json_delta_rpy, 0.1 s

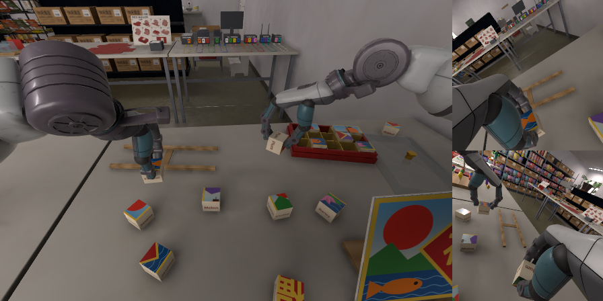R 619 -301 132, 1 19 -98, 80 59 12, 38, tips 22 29 153, 30 87 155, 6 87 155. L 640 30 119, 0 0 -100, -98 20 0, 40, tips 21 -28 153, 30 -88 155, 6 -88 154. Base. Camera 267 -28 429, 73 -25 -63, -33 -94 0

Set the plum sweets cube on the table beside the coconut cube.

{"right": {"position": {"x": -0.8, "y": 2.7, "z": -10.4}, "rotation": {"roll": -0.3, "pitch": -0.2, "yaw": 0.7}, "grip": 0.19}, "left": {"grip": 0.21}}
